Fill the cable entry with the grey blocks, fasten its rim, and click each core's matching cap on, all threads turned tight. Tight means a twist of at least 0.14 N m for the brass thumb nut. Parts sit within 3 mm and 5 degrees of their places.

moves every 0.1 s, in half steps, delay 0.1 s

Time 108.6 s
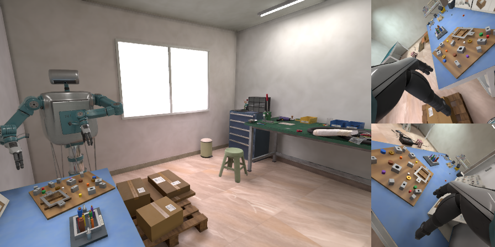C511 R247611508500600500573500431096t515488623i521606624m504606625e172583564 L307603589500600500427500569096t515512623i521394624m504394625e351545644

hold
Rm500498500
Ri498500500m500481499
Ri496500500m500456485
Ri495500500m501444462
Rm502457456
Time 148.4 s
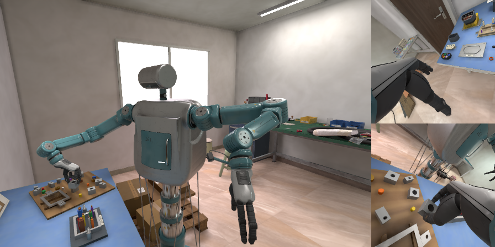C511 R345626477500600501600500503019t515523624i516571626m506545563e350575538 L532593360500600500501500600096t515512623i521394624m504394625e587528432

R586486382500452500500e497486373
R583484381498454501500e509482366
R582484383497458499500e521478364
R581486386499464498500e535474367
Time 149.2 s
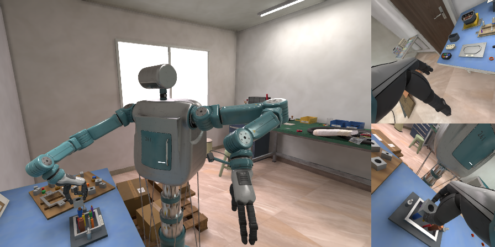C511 R375624435500600501584500554019t515523624i516571626m506545563e357569487 L532593360500600500501500600096t515512623i521394624m504394625e587528432

R502504499
hold
hold
hold
hold
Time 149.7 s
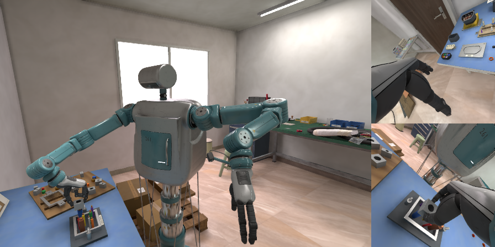C511 R376626434500600500584500554019t515523624i516571626m506545563e359570486 L532593360500600500501500600096t515512623i521394624m504394625e587528432

Rt502514497
hold
hold
R500502500t502517496i502483495
R498504501502500499500t502518496i502482495
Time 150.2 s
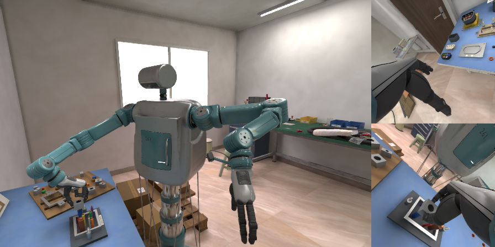C511 R376626434500600500584500554019t516523624i516571626m506545563e359570486 L532593360500600500501500600096t515512623i521394624m504394625e587528432

R498512501
R500520500
R503526501
R501526502
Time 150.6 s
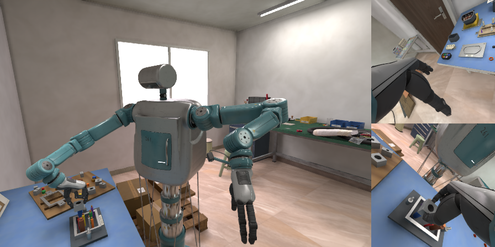C511 R376628434500600501584499554019t516523624i515570625m506545563e360571486 L532593360500600500501500600096t515512623i521394624m504394625e587528432

R498526501
R500528500
R500532500
R498532501
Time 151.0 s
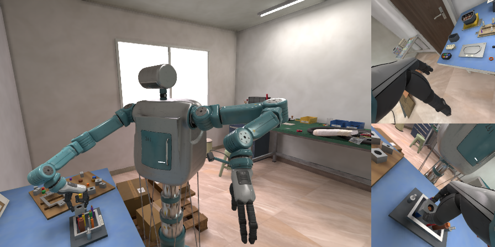C511 R376633434500600501584499554019t516523624i515570625m506545563e361572485 L532593360500600500501500600096t515512623i521394624m504394625e587528432

R498530501
R498526501
R498518501
hold
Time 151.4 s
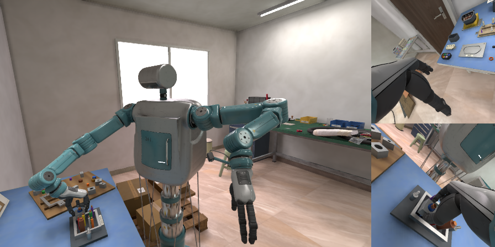C511 R376638434500600501584499554019t516523624i515570625m506545563e363574484 L532593360500600500501500600096t515512623i521394624m504394625e587528432

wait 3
R500502500t500509498i501491498
R500500500t499500500i500499500
Rt500499500i500501500
R500494500t500498500i500501500
R500480500t500498500i500502500
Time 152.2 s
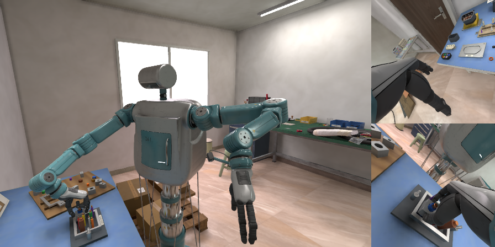C511 R376639434500600501584499554022t516522625i515572625m506545563e363575484 L532593360500600500501500600096t515512623i521394624m504394625e587528432

R499466498t500498500i500502500
R498458501t500497500i500503500
R498460501497500499500i500502500m500499504
R500476500i500501500m500498507
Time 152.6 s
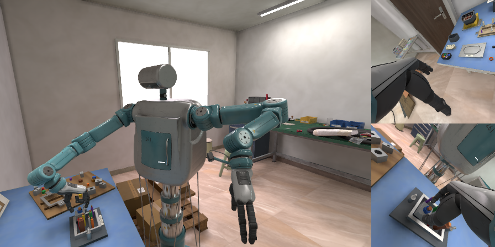C511 R376632434500600501584500554026t516519625i515575625m506545563e361573485 L532593360500600500501500600096t515512623i521394624m504394625e587528432

R500492500m500498508
Rm500500506
Rt499500500m500501505
Rt499504500i500497500
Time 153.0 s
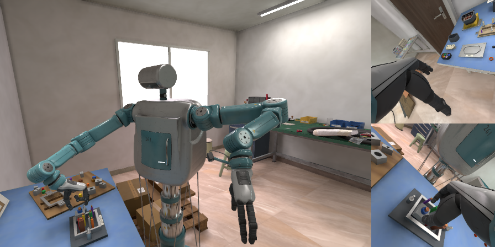C511 R376630434500600500584500554026t516518625i515575625m506543572e360572486 L532593360500600500501500600096t515512623i521394624m504394625e587528432

R501500497t499509500i500491500
R503500497t500503500i500496500
R504500494t501511498i501489498m500500499
R504500494t500502500i500497500m500500501
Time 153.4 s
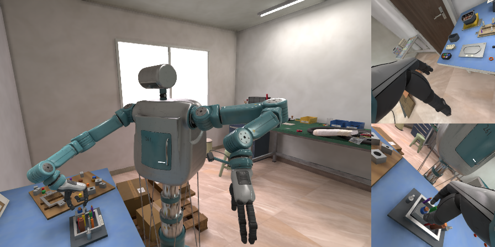C511 R376630434501600500584500554018t515524625i515570626m506543574e360572486 L532593360500600500501500600096t515512623i521394624m504394625e587528432

R502500495t500504500i500496500
R502500495t500502501i500498501m500500501
R504500494t500505499i500495499
R504500494500498500500t502519494i503481494m500500497
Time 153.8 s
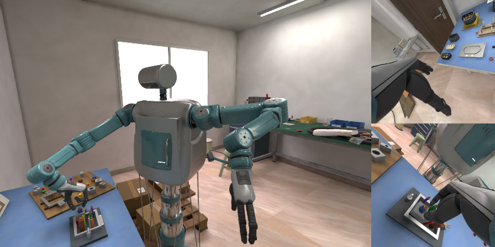C511 R377630432501600500584500554011t515529625i516565625m506543574e361572485 L532593360500600500501500600096t515512623i521394624m504394625e587528432

R504500494t500504499i500496499m500500499
R502502495t501510497i501491497m500500498
R501508497t499491503i498510503m500500502
R502514499
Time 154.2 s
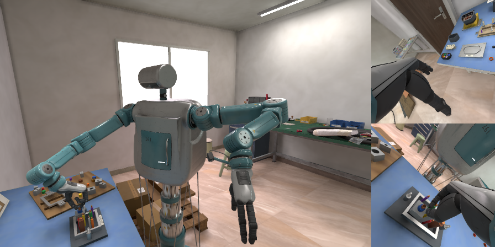C511 R377630431501600500584500555000t516539622i517554623m506543573e362572483 L532593360500600500501500600096t515512623i521394624m504394625e587528432

R502522499
R500528500
R500530500
R500532500
